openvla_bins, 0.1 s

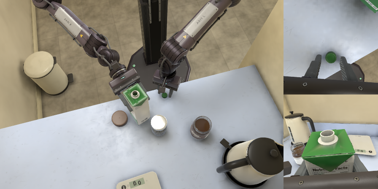R -12 31 863, 55 83 -13, -83 53 -17, 66. L 107 -8 1069, 1 55 84, -92 -32 22, 41. Camera 1001, -7 -41 -91

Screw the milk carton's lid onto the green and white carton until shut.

128 128 128 128 128 128 145 128 129 129 128 128 128 89
